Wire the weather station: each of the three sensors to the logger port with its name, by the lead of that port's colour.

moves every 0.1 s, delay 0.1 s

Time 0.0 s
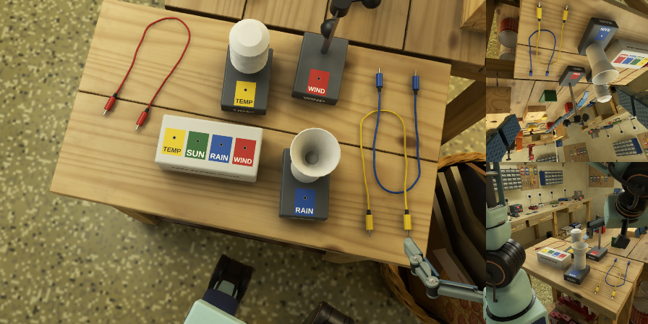C578 R574682267473568568407501463138e515596206

hold
B499502500
B498506500
B495511500
B492516500
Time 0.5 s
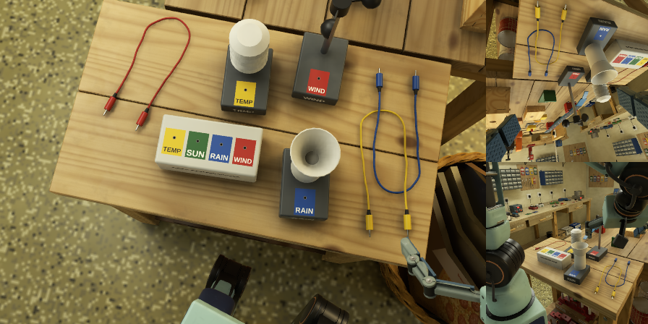C578 R572682267473568568407501463138e512596206

B490522500
B488526501
B487530501
B485533500
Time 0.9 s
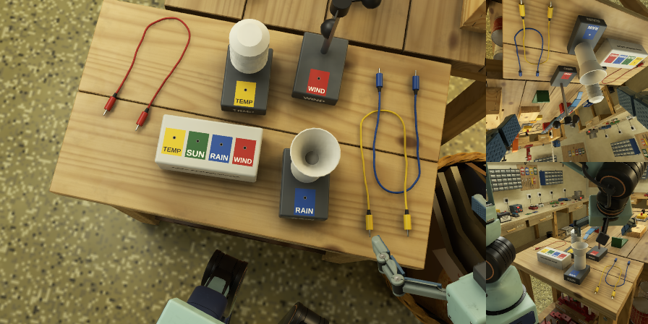C578 R560682268473568568407501463138e500596207

B484535500
B484536501
B484536501
B484536500
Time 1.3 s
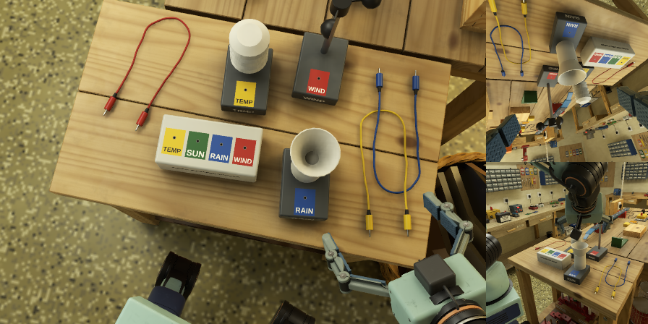C578 R543682269473568568407501462138e483596208

B485534500
B486531501
B488527501
B489524500
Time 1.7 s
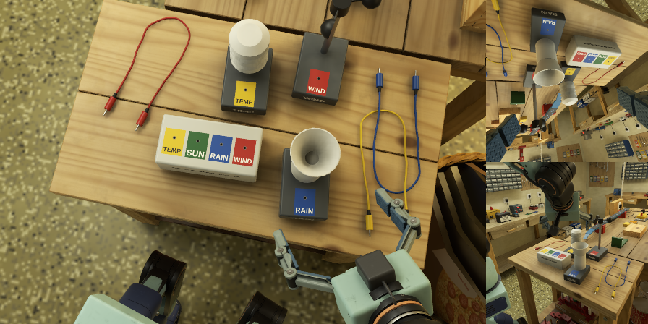C578 R527682270473568568407501462138e468596208

B491519500
B494514500
B497508500
hold
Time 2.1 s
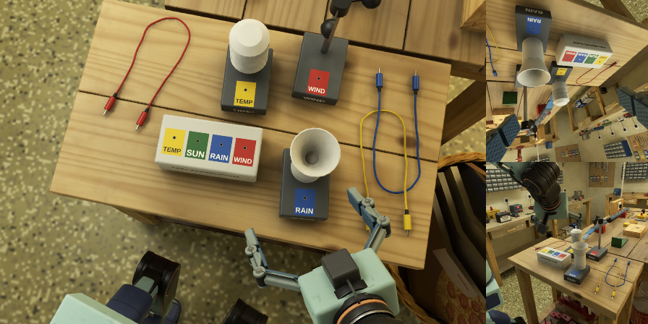C578 R520682270473568568407501462138e461596209

hold
hold
hold
R501501501500500500460
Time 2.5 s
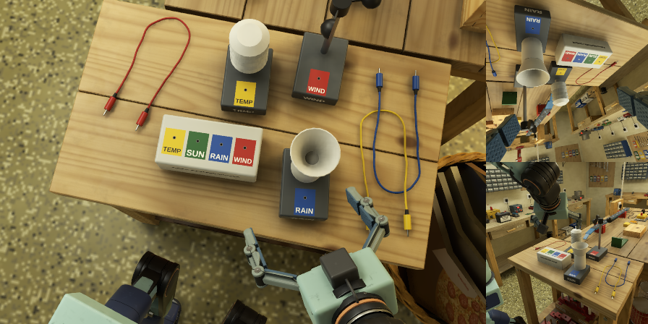C578 R520682270473568568407501462138e461596209

R510504506500500500460
R522509512499501500460
R537517513496503499460
R547523513493506497460
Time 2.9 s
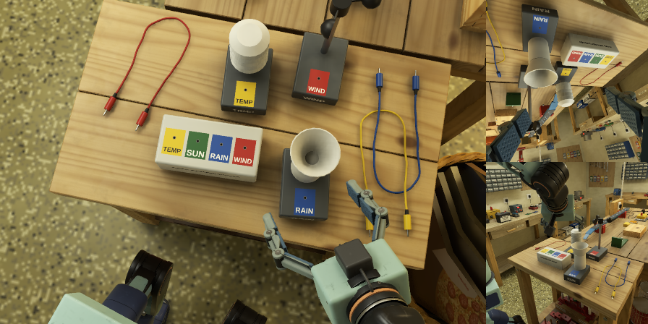C578 R530686274475570566407500464099e470597213

R550528517492508497460
R547531523494509498460
R545534530497510498474
R540534535499510499500
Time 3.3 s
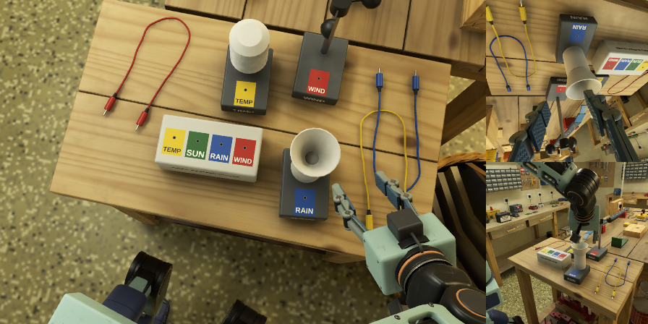C578 R550699283484576562403500475044e487602221

R536534539500510499500
R533535543500510499500
R529534545500510499500
R524533548501510499500
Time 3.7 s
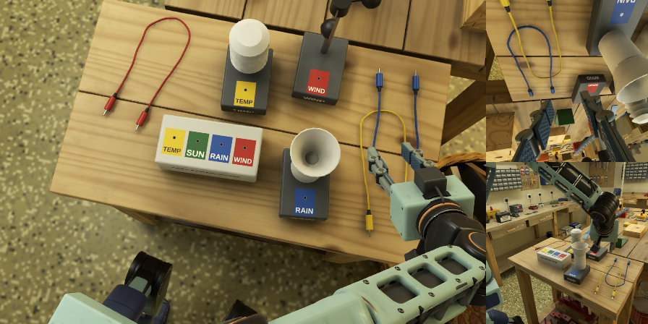C578 R565714301492577563401499488044e502611232

R515531551503510499500
R506531553506510500500
R500534549507509500500
R499538539507507499500
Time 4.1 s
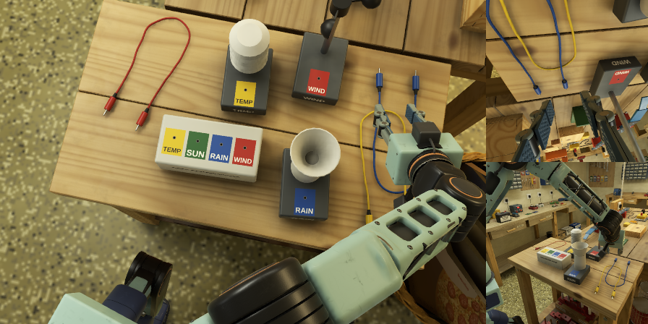C578 R569728323500573569400499501044e510621242

R499534527505504499500
R500528516
R501515507
hold
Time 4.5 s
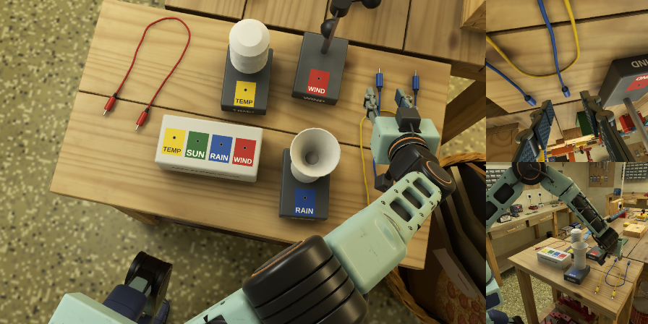C578 R568740331503570572400500504044e516629246

hold
hold
R500505508500501500483
R501511515500502500500
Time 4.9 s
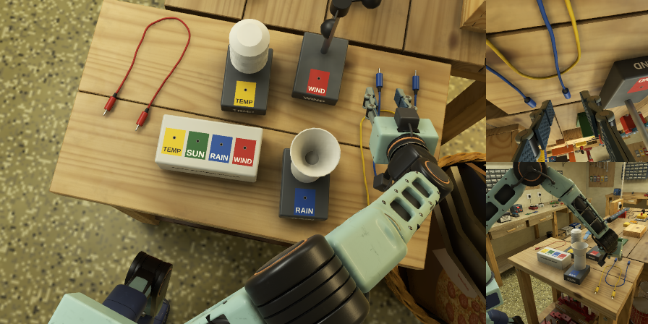C578 R569740332504569572400500505041e517629246

R501516519
R501516519
R501514516
R501510511500501499500
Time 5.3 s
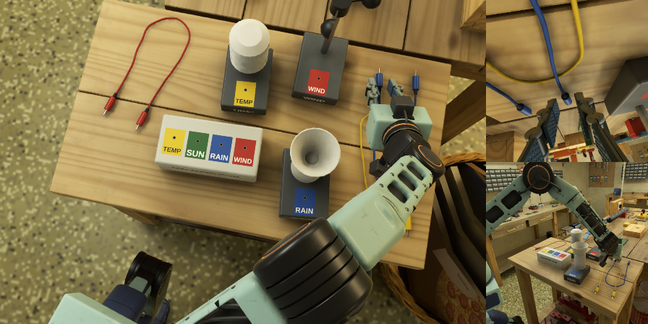C578 R569747340504570572400500506027e519636251

R500505505
R499503502500500500500
hold
R499503501500500500473
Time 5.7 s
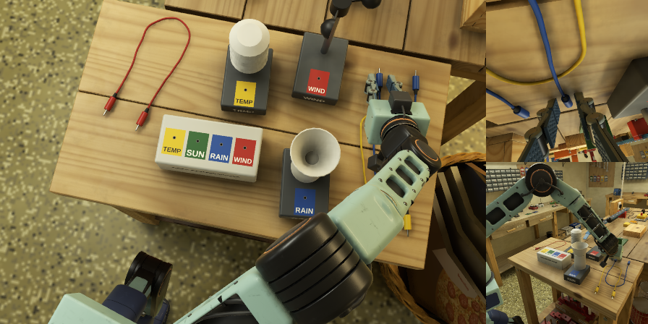C578 R570748341505569572400500506027e519636252

R499503501
hold
hold
hold
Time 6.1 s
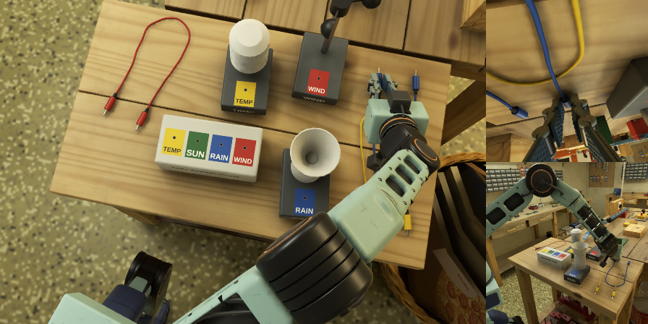C578 R569748342505569572400500506012e519637252

hold
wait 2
R501489497
R501475492
R501462482498496496500
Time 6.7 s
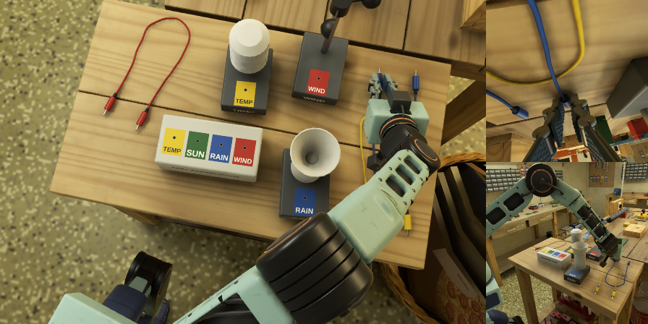C578 R569745341505569572400501507012e517633250

R503459473497491492500
R505466469496485487500
R505477468494480483500
R506484468494478480500
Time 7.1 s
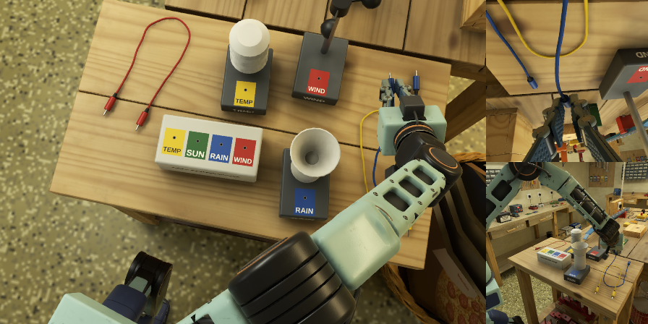C578 R571730330505572569402516490012e511622244

R506487467494478480500
R506489466495477481500
R506489466496477481500
R505489467497477482500
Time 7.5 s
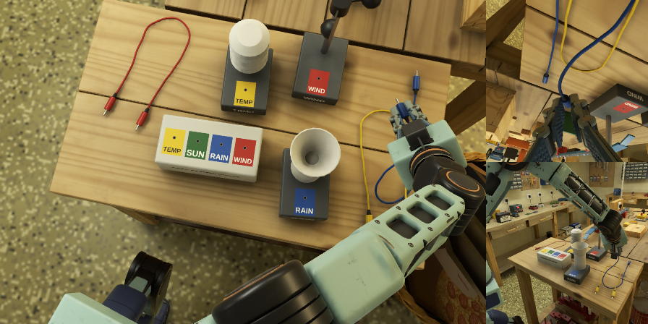C578 R573724315504576565419541457012e508617236

R503488468498477482500
R502485469499477481500
R501484470499477481500
R501481470499477481500
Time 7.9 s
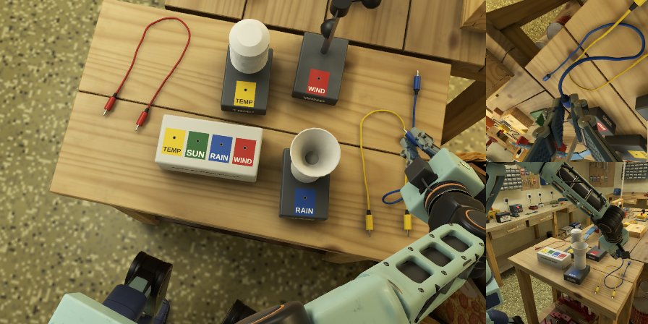C578 R574718301503577564453558433012e506613228

R499480472499477482500
R495480473500477482500
R491480473500476481500
R485483474499476481500
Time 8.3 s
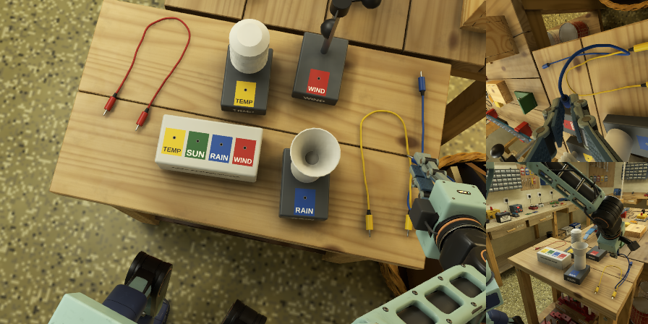C578 R573710289503576565495565424012e500608220

R480486476499477481500
R476491478499477482500
R473495479499477482500
R471499482500477482500
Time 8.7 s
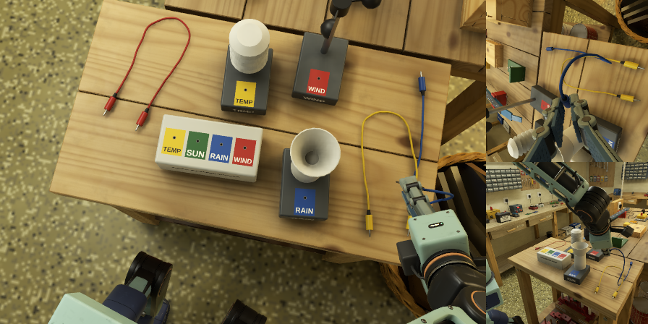C578 R564704278502576564539559429012e490602214

R469502485500477481500
R468506488500476481500
R468509492500476481500
R468513497501477481500
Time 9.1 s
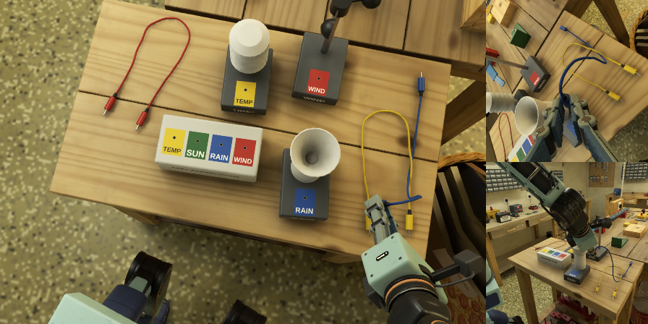C578 R550706273501576565575543450012e481599212

R470516502502477481500
R473520507502477481500
R476523510503478481500
R478529512503480482500
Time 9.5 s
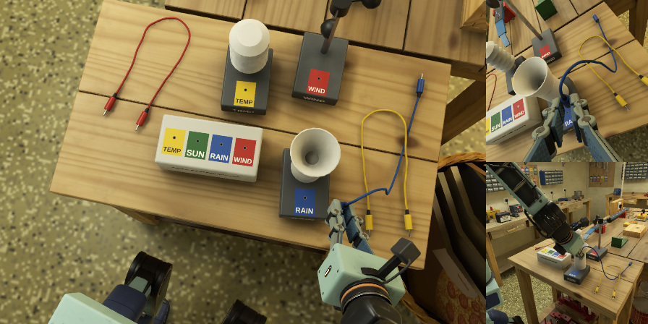C578 R537713274499574568596519481012e480599212

R481533513502483484500
R488532511501489490500
R494526508
R498515504
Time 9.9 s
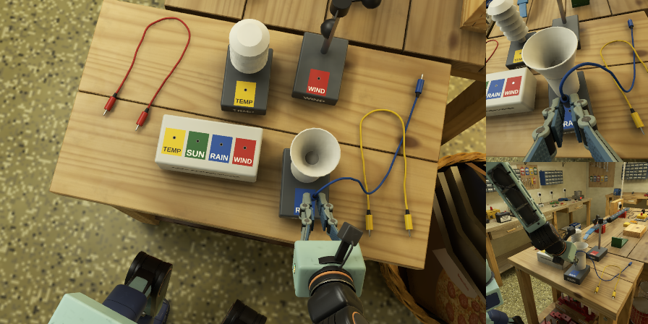C578 R531726279499571570600501502012e490602213

R499505501
hold
hold
hold
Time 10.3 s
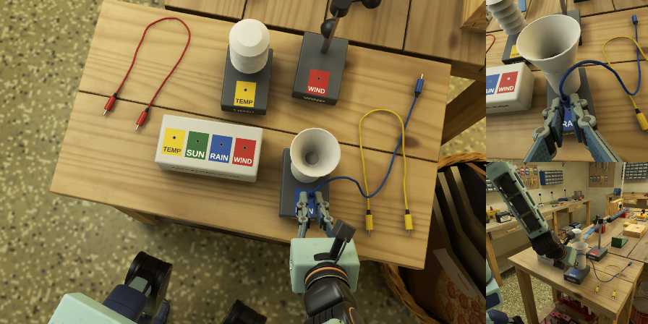C578 R530729280499572570600500501012e491603213

hold
hold
R501499501
hold
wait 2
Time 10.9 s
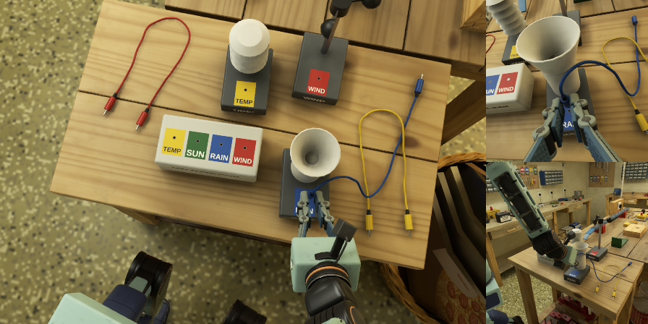C578 R531729280499572570600500502012e491603213

R499503500
R496507499500500499500
R496509499
R498509499499500499500
R500509500
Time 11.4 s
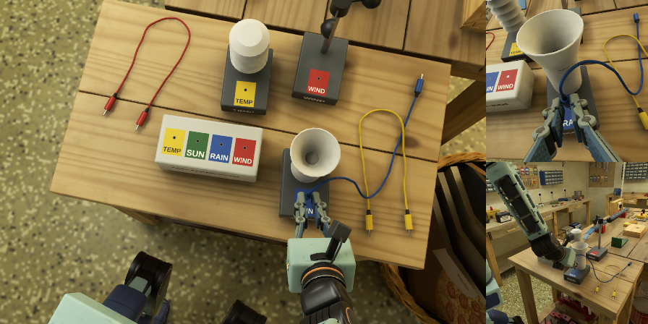C578 R529732280499572570600499502012e494604213

R500508500
R500507500
R500507500
R500507499
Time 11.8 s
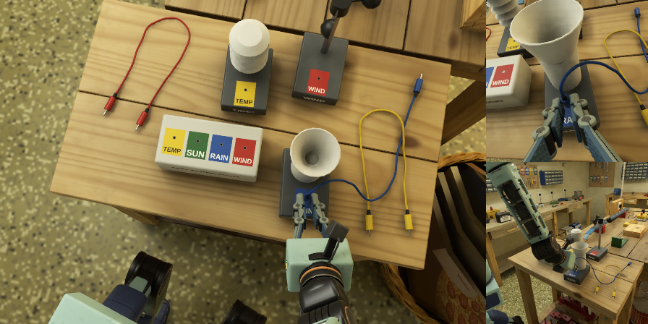C578 R529735280499572570600499502012e497605214

R500508498
R499505498
R499506498
R499507498
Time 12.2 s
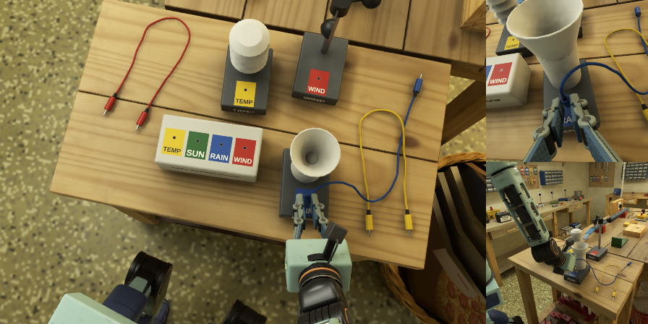C578 R529736280500571570600499502012e499606214

R499508498
R499509498
hold
R499510498
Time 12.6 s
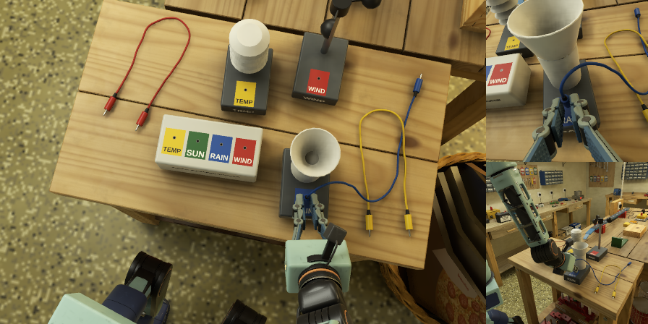C578 R529736280500570571600498502012e500607213

hold
hold
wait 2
R499511499
R499512499
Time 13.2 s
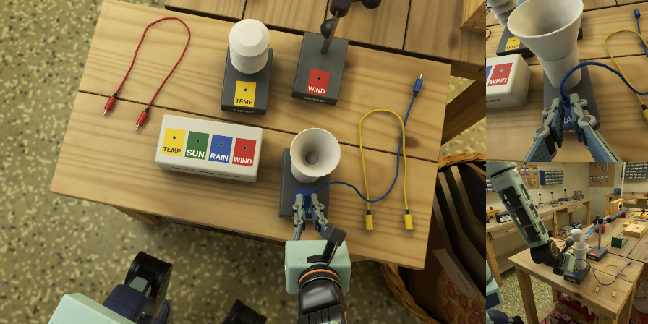C578 R529736280500570571600498502012e500607213

hold
R499513499
hold
hold
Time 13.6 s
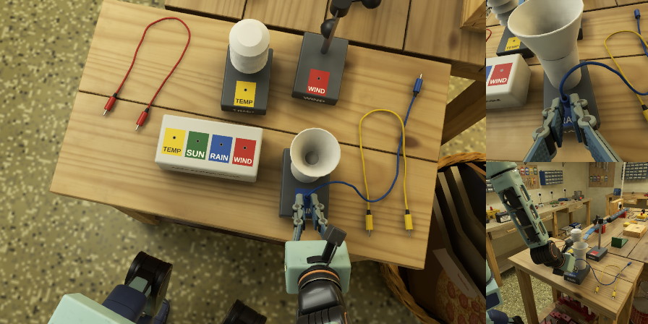C578 R529736280500570572600498502012e500607213

hold
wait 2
R499513499
hold
R499513499
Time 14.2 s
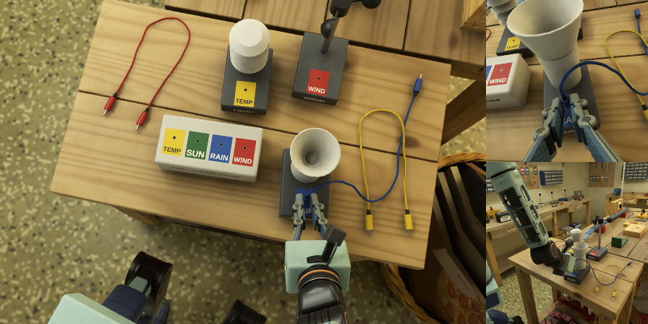C578 R529737280500570571600498502013e501608214

R499510499
R499509499
R499511499
R499512499
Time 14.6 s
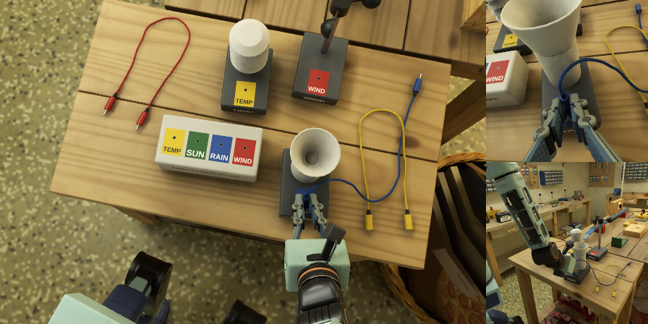C578 R529739281499571571600499502012e502608214

hold
hold
R501502501499500500500
R502502501498500500500
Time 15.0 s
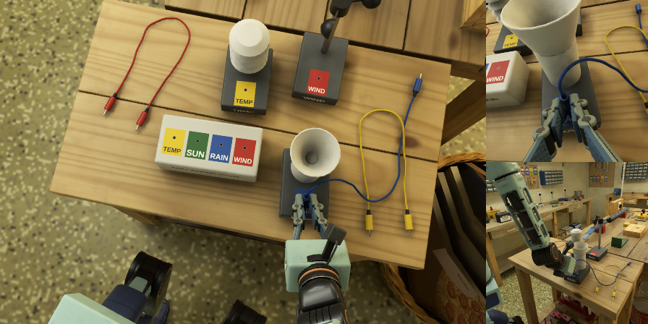C578 R529739281499570571600500502012e502608214

R502501501497500499500
R503500501498500499512
R503499501
hold
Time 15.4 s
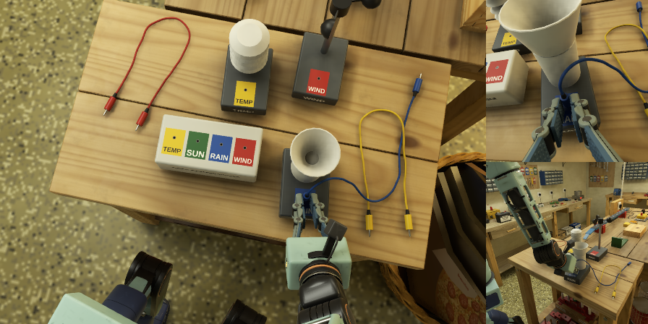C578 R530738281499572569600499502022e501607214

R500500501
hold
hold
hold
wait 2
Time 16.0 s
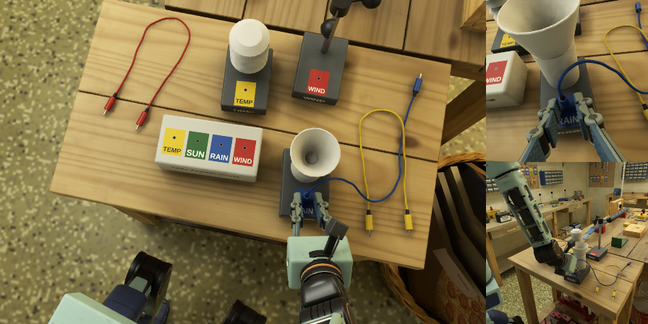C578 R530738281499572569600499502024e501607214

hold
R499501499
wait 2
R500501500
hold
R500500498
R499492491
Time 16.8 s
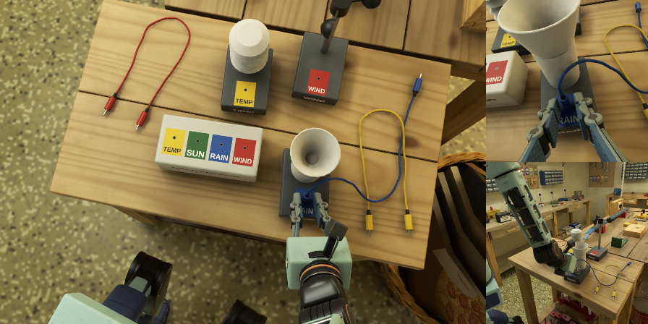C578 R530738281499572569600499502024e501607214

R497482482500500501500
R488472478499498506500
R477469479497497513500
R469474488493496520500
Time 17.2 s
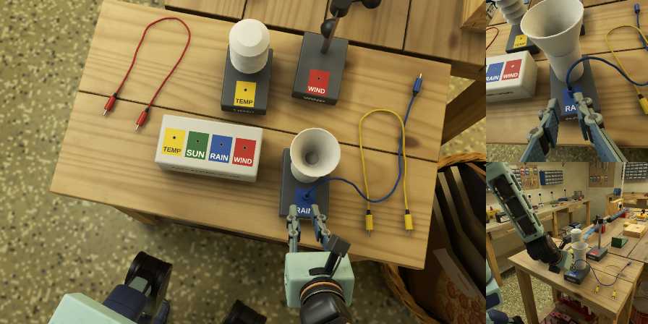C578 R525728272492573568600508503024e488601212

R464482498489495525500
R463488506485495526500
R462491512482496526500
R462493516480496523500
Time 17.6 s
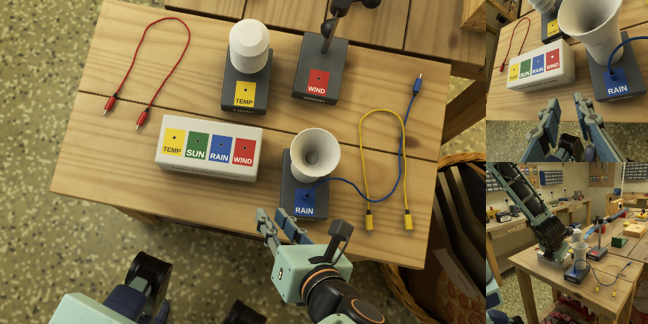C578 R509722273461577551590544503024e485601216

R463494520478496521500
R465496522476496517500
R467497523474496513500
R468498525472497509500
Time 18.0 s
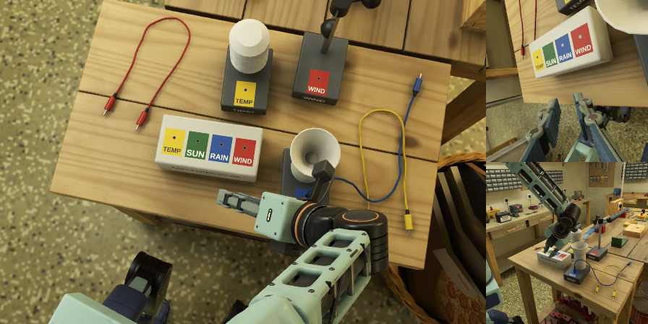C578 R495719282439577519576563488024e490604227

R469499526471497505500
R469500527471497500500
R471500526472497496500
R471500527473497492500
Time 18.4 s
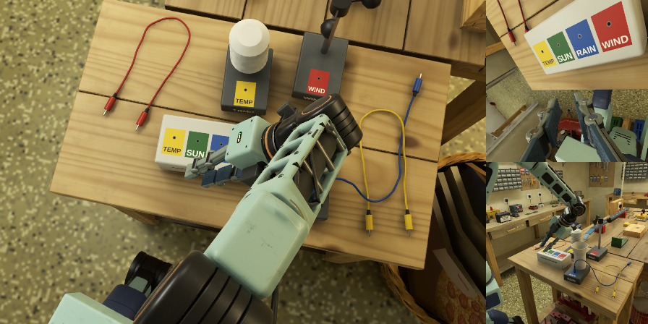C578 R482719294439577482577554466024e492611245

R473502527474497488520
R474502528476498484500
R474502530479498481500
R474504535484497481500
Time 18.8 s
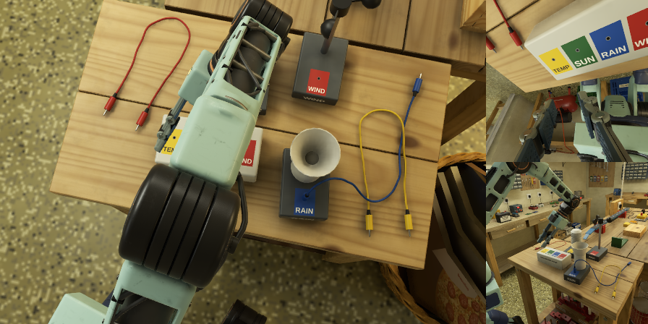C578 R471719307458577452587519455044e484622266

R474507541489498484500
R476511550494499490500
R480516554
R485527546
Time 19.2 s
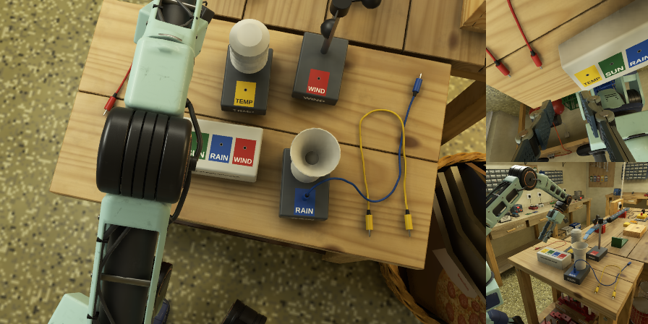C578 R461724327472577442590499457044e474641285

R488536533
R491536516
R494529502
R498516497
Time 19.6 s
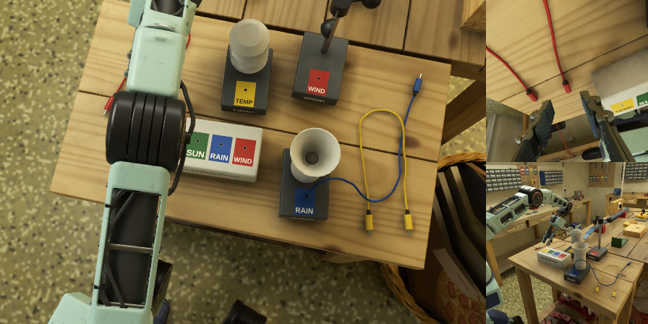C578 R457738335472576442590500456044e472656293

R500505499
hold
R500500500
R500501499500500500483
